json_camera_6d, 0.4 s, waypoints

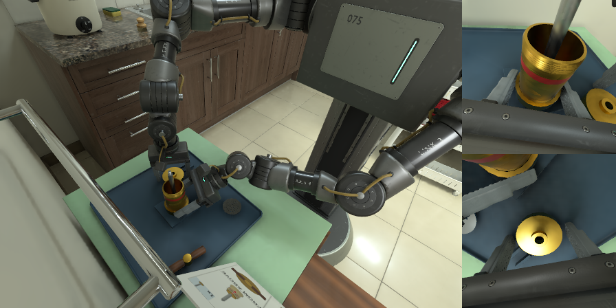R -188 68 733, -5 71 70, -97 13 -19, 83. L -156 139 646, -85 52 6, -36 -66 65, 67. Base. Camera 590, 4 -71 -70
{"right": {"position": [-0.188, 0.068, 0.733], "rotation": [0.228, 0.690, -0.687, -0.973, 0.128, -0.194], "gripper": 0.083}, "left": {"position": [-0.156, 0.139, 0.646], "rotation": [-0.381, -0.535, -0.755, -0.363, -0.664, 0.654], "gripper": 0.067}, "base": [0.000, 0.000, 0.000]}

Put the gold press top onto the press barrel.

{"right": {"position": [-0.187, 0.068, 0.733], "rotation": [0.229, 0.690, -0.686, -0.972, 0.128, -0.195], "gripper": 0.056}, "left": {"position": [-0.157, 0.139, 0.646], "rotation": [-0.380, -0.533, -0.756, -0.363, -0.666, 0.652], "gripper": 0.055}, "base": [0.000, 0.000, 0.000]}
